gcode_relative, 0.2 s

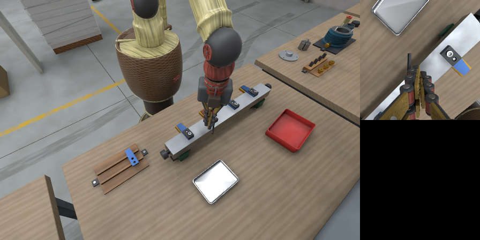R 582 -309 1019, -1 0 -100, -88 -47 1, 0. Base. Camera 720 -649 1501, -37 48 -80, 81 59 -3

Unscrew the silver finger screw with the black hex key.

G91 G1 X38.0 Y21.0 Z0.3
